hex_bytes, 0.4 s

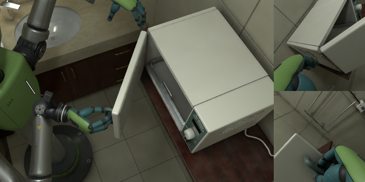R -65 838 354, 90 8 42, 42 -1 -91, 0, tips 15 38 123, 22 55 125, 5 51 123, -13 53 122, -28 60 110. L -17 747 676, 0 100 0, -98 0 20, 96, tips 15 12 123, 21 -106 124, 4 -106 125, -13 -107 122, -28 -104 102. Camera 981, 3 89 46, 100 -3 0

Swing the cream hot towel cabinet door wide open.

7FF7DB7F4800800800A0C7EF73E80E8008A77FF8008C880C7FF8A37F87FF891801800800800800800800000800800800800800800800800800800800800800800800
